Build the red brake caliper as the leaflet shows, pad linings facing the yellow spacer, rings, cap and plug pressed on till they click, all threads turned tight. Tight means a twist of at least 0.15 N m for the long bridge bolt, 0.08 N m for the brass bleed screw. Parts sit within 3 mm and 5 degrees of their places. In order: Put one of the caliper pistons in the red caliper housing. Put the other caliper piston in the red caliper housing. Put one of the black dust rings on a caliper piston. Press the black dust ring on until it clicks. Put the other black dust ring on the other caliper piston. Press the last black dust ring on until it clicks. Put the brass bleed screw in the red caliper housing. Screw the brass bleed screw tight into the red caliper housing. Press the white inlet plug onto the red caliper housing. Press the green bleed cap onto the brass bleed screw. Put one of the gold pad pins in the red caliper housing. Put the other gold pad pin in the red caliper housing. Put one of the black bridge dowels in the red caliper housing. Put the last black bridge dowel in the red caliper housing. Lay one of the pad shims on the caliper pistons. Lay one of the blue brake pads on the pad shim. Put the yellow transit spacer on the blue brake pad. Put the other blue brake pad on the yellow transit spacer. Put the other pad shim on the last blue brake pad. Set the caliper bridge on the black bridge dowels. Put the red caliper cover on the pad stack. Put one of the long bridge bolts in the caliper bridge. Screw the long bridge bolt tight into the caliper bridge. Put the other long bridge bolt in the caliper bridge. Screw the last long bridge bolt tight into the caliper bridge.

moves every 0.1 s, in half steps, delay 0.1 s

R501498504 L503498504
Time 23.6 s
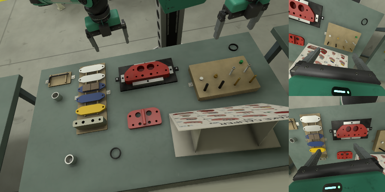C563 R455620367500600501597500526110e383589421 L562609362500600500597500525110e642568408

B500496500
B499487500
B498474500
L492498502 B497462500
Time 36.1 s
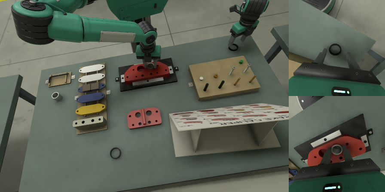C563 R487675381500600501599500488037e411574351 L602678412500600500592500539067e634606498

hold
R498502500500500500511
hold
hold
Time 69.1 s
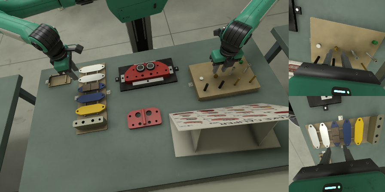C563 R403649356501600500518500402041e324598406 L566665361500600500599500514030e625604433

R478510492
R491506498
hold
hold
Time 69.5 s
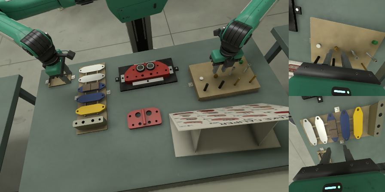C563 R396651354500600500514500401041e322601410 L566665361500600500599500514030e625604433

hold
hold
hold
R503498504 L503498504
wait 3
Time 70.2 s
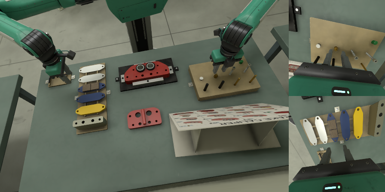C563 R396651354500600500514500401041e322601410 L566665361500600500599500514030e626604433

L498510498
L497522496
L498534498
L498538502
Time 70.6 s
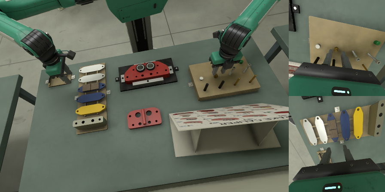C563 R396651354500600500514500401041e322601410 L566670360500600500599500514030e625606432

L499534504
L500522502
L500512502e497500495
hold
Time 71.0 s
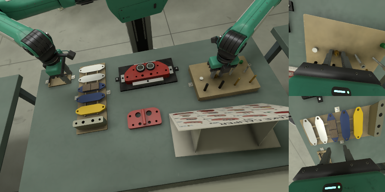C563 R396651354500600500514500401041e322601410 L566675360500600500599500514030e625608432

R500498502
L500498502500500500470
hold
hold
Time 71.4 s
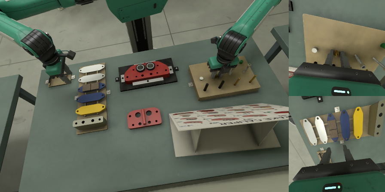C563 R396651354500600500514500401041e322601410 L565675360500600500599500514015e625607431

hold
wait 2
L500486502
L500472502500496500500
L493464504500482500500
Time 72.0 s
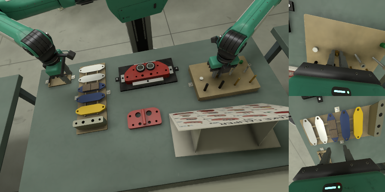C563 R396651354500600500514500401041e322601410 L565673360500600500599500514014e625607431

L483464506500462500500
L471470508500442500500
L463476510500428500500
L459482510500420500500e490490482
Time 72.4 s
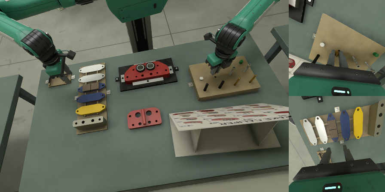C563 R396651354500600500514500401041e322601410 L560666362500600500585500552014e624604429

L460486512500418500500e490488482
L460488512500418500500
L461488510500418500500
L461490510500418500500
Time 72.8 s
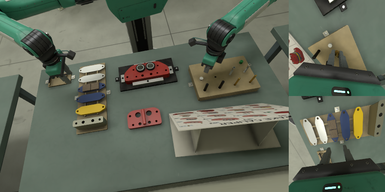C563 R396651354500600500514500401041e322601410 L552664363500600500546500589014e622603426

L462492512500418500500
L460492512498418500500e485494478
L460492512498420500500e483490477
L462494512500418500500
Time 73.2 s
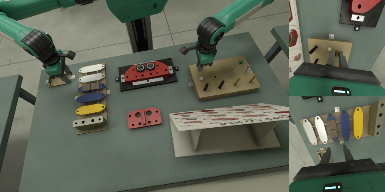C563 R396651354500600500514500401041e322601410 L543662365500600500486500599014e619602421

L461494510500418500500
L461496510500418500500
L460496512500418500500
L462496512500418500500e478496474
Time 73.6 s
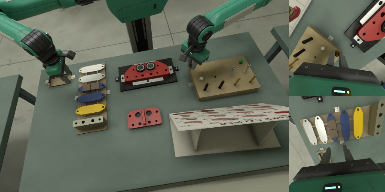C563 R396651354500600500514500401041e322601410 L535662367500600500432500573014e615602416

L461496510500416500500e481494475
L461498510498418500500e481496477
L462500512500418500500e479502476
L460498512500418500500e476500474
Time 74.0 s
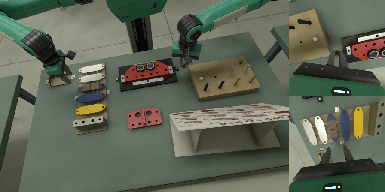C563 R396652354500600500514500401041e322600410 L526662369500600500402500519014e610601411

L462500512500418500500e474498475
L462504512500418500500e477500476
L461502510500418500500e470500473
L462504512500420500500e472504475
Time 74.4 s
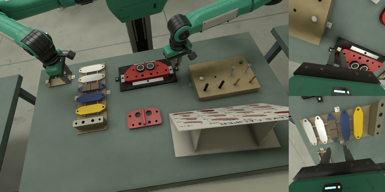C563 R396651354500600500514500401041e322601410 L516662372500600500412500452014e603600404

L462508512500420500500e475504477
L467510509500428500500
L473514508500440500500
L481514508500458500500
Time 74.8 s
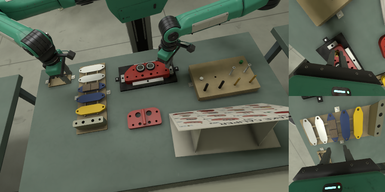C563 R396651354500600500514500401041e322601410 L509665373500600500448500414014e598601399

L489514506500476500500
L497508505500490500500
hold
hold
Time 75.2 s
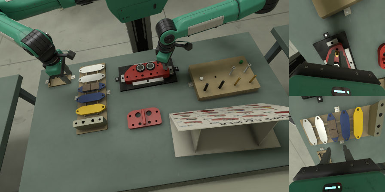C563 R396651354500600500514500401041e322601410 L507667374500600501458501409014e596603398

hold
hold
L500500502
hold
L500498502
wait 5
L502504502498498500500
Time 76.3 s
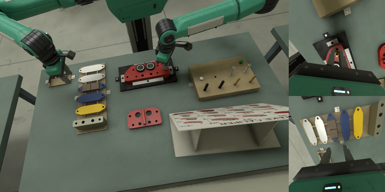C563 R396651354500600500514500401041e322601410 L507667374500600501458501409014e596603398

L502508502
L502512502498500500500
L502512502
L500512502
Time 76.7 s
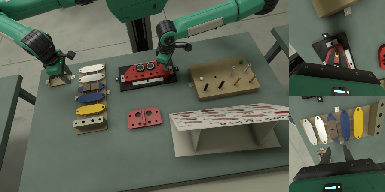C563 R396651354500600500514500401041e322601410 L507669374500600499459500409014e597604398

L500514502
L501512504
L503510504
hold
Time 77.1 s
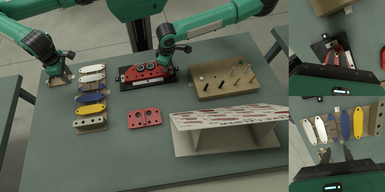C563 R396651354500600500514500401041e322601410 L507672374500600499459499409014e596606398

L502504502
hold
R502498502
L502504502500502500500
L502504502500520500500
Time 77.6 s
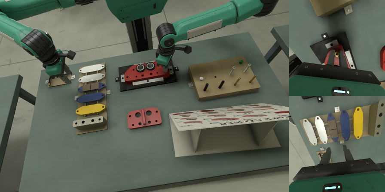C563 R396651354500600500514500401041e322601410 L507672374500600499459499409014e596606398

L502504502500542500500
L502504502500572500500
L502504502500598500500e496492499
L502504502500610500500
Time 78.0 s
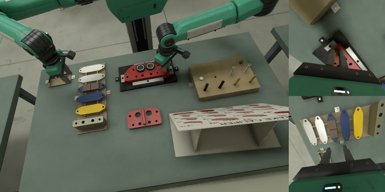C563 R396651354500600500514500401041e322601410 L507672374500600499419499441014e596605398

L502504502500612500500
L502504502500612500500
L502502502500612498500
L502502502500612498500e495494497
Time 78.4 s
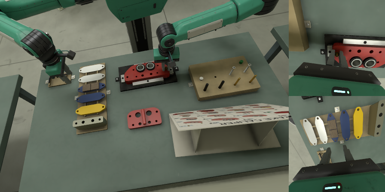C563 R396651354500600500514500401041e322601410 L507672374500600500400500509014e596604398

L502502502500612500500
L502502502500612500500
L502502502500614500500e498496498
L502502502500612500500
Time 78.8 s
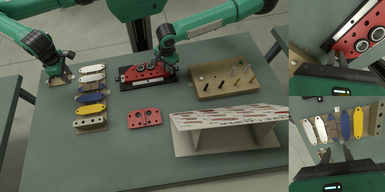C563 R396651354500600500514500401041e322601410 L507672374500600500449500586014e596603398

L502502502500612498500
L502502502500612498500
L502502502500612500500e498492498
L502502502500614500500
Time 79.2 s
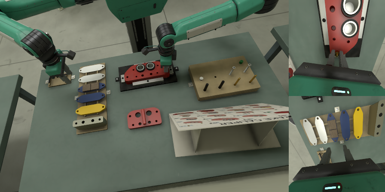C563 R396651354500600500514500401041e322600410 L507672374500600500529500596014e596602397

L502502502500612500500
L504502501500612500500
L502502502500612500500
L502502502500612498500
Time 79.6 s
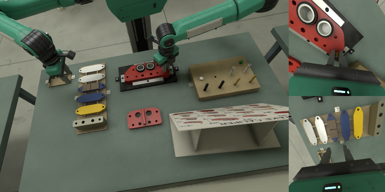C563 R396651354500600500514500401041e322600410 L507672374500600500586500551014e596601398

L502502502500612498500
L502502502500612500500e500494500
L502502502500612500500
L502502502500612498500
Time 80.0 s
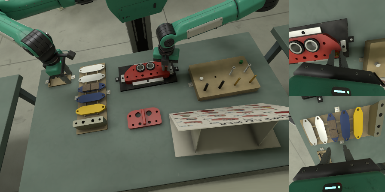C563 R396651354500600500514500401041e322600410 L507672374500600499596500471014e596600397

L502502502500608500500
L502502502500586500500
L502502502498558498500
L502502502498530500500
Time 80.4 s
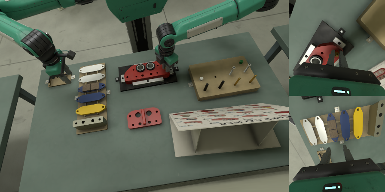C563 R396651354500600500514500401041e322601410 L507672374500600499554499416014e596600398

L502502502500510500500
hold
hold
L502502502500500500510
hold
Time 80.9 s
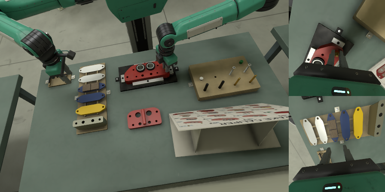C563 R396651354500600500514500401041e322601410 L507672374500600499547499412014e596600398

hold
hold
L500496502500480500500e498494498
L500498502500446500500
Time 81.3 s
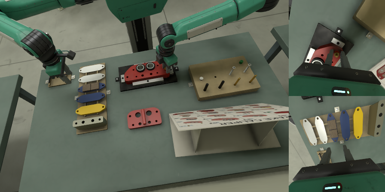C563 R396651354500600500514500401041e322601410 L507673374500600499547499412024e596600398

L502498502500418500500
L502498502500400500500
L502498502498392500500e500500500
L501498504498390500500
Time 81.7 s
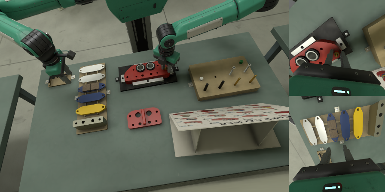C563 R396651354500600500514500401041e322601410 L508673373500600500586499450024e596600397

L501498504500388500500
L500498502500388502500
L500498502500386502500e500502500
L502498502500388500500
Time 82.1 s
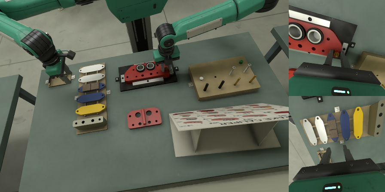C563 R396651354500600500514500401041e322601410 L507673374500600500592500540024e596601398

L500498502500390500500
L500498502498390500500
L502498502498388500500e500500500
L503500504500388500500
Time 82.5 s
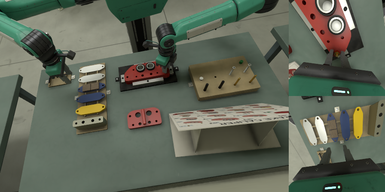C563 R396651354500600500514500401041e322601410 L507672374501600499532500595024e596602398

L501500504500388502500
L500498502500390502500
L500498502500390500500e498502498
L500498502500388500500
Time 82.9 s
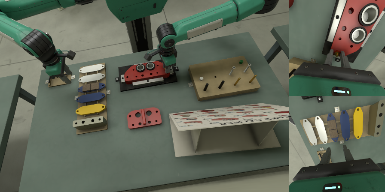C563 R396651354500600500514500401041e322600410 L507672374500600500451500587024e596603398

L500498502498390500500
L502498502500388500500e502504502
L502498502500388500500
L500498502500390500500
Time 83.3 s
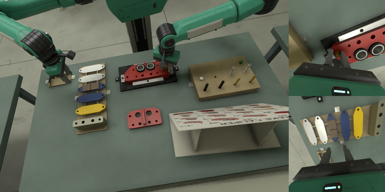C563 R396651354500600500514500401041e322601410 L507672374500600500405500532024e596603398

L501498504500390500500
L501498504500388500500e498502498
L500498502500394500500
L500498502500406500500
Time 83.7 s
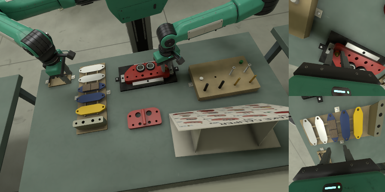C563 R396651354500600500514500401041e322601410 L507672374500600500418500443024e596604398

L502500502500430500500
L502498502500466500500
hold
hold
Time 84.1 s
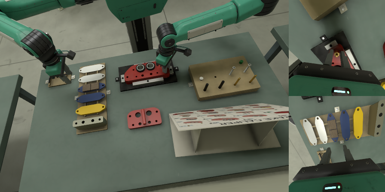C563 R396651354500600500514500401041e322601410 L508672374500600500448500415024e597605398

L500500502498502500476
hold
L500498502500500500500
hold
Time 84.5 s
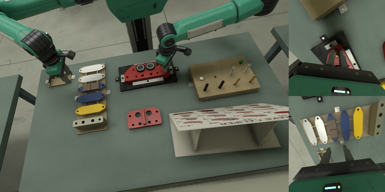C563 R396651354500600500514500401041e322601410 L507672374500600499447499415014e597605398

L500498502500506500500
L501500504500536500500
L501500504500570500500e500492500
L501500504500594500500
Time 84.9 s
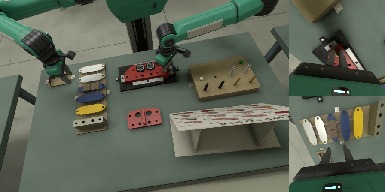C563 R396651354500600500514500401041e322601410 L507672373500600499433499426014e597605398

L501500504500606500500
L501500504500610500500
L501500504500612500500
L503500504500612500500e498490498
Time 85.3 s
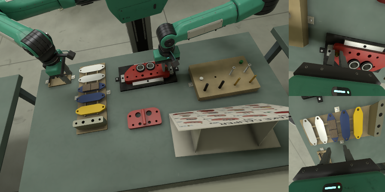C563 R396651354500600500514500401041e322601410 L507672373500600500400500496014e596604398

L503500504500612500500
L503500504500612498500
L503500504500612498500
L505500503500612500500
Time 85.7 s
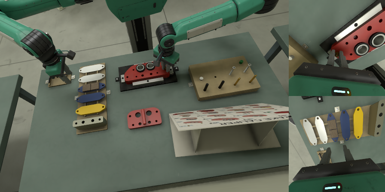C563 R396651354500600500514500401041e322600410 L507672373500600500438500578014e596602398

L505500503500612500500
L505500503500610498500
L505500503500610498500
L504500501500610498500e498494498
